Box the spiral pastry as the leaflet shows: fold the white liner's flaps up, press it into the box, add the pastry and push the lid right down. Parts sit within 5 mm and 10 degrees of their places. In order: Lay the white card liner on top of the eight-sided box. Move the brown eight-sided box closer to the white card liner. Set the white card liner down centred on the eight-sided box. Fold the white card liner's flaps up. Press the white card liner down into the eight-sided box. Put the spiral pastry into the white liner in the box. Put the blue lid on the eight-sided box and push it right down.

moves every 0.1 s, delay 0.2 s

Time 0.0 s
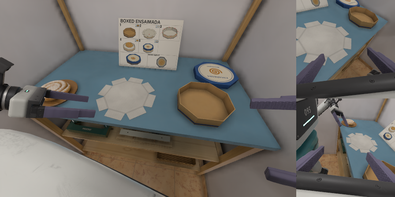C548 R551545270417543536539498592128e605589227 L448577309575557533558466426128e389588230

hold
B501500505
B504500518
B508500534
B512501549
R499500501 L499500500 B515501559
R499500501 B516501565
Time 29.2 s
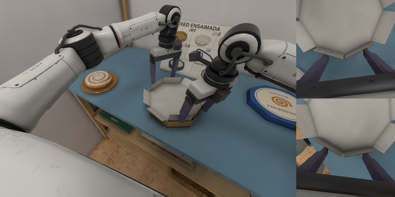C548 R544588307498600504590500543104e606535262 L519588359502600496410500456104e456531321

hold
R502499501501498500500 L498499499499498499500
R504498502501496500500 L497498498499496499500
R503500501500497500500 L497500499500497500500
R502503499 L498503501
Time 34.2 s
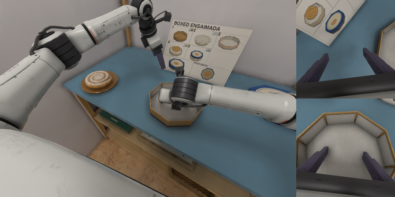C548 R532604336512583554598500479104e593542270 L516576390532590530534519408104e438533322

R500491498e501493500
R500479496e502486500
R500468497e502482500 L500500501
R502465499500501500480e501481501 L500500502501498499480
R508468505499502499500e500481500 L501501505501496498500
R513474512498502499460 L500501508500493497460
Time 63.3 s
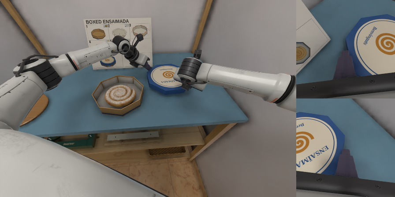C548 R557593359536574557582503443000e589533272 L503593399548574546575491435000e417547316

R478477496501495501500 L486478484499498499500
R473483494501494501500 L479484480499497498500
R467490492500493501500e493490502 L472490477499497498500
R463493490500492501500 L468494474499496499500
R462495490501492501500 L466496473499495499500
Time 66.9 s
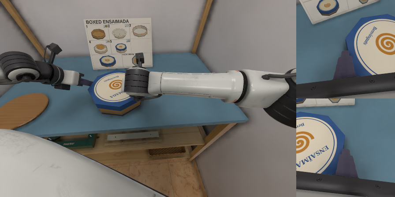C548 R495591343502574567599506490000e565532279 L429588352518575564598494480000e367527254

R494510499 L507513499
R494511499 L507512499499501498500
R494510498 L507511499
R494508498 L507509498
hold
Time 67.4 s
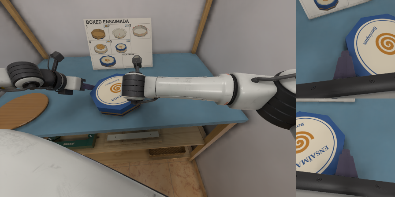C548 R495595343504575566599503490000e564534279 L429595352520575563598491480000e367527255

R493505499
hold
hold
R498502498 L503503499
R503499497 L498499500
R507490497 L493490500
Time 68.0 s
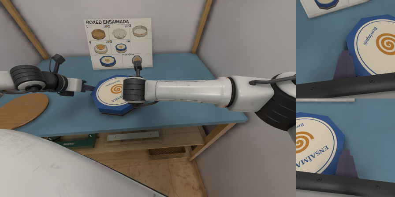C548 R496596343503574567599504490000e565534279 L429596352521574564597490480000e367527255

R511478497500499500511e514483497 L489479500500501500511
R510467495 L489468498
R508460493500500500540 L490460496500500500540
R506457490499500500540 L490456492500500500540e499499480
R505457488499500500540 L490456490500500500540
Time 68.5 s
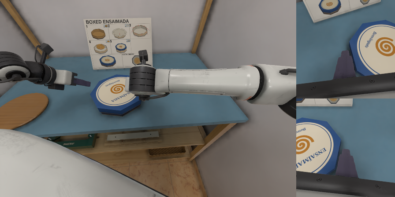C548 R500580340502574567600505492000e571526277 L423580351522574563597490478012e366524247

R505462488500500500540 L490462490500500500540
R504470490500500499540 L492471492500500500528
R503483494500501499540 L496484496
R501495498500501500540
R500501501500500500529
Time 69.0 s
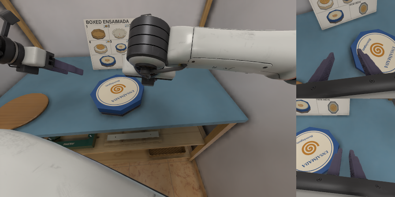C548 R502564335502574567600504492040e574516275 L420565346522574563597490478070e367524240

hold
R500500500
hold
L500500500
hold
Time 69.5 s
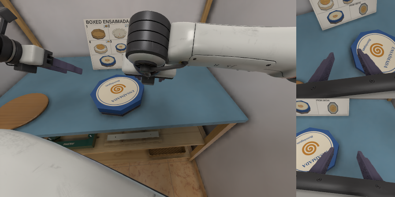C548 R502565335502574567600504492069e575517275 L420565346522574563597490478070e367524240

hold
hold
hold
hold
hold
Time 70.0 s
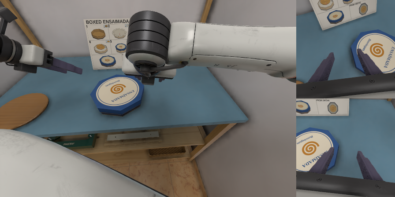C548 R502565335502574567600504492069e575516275 L420565346522574563597490478070e367524240

done
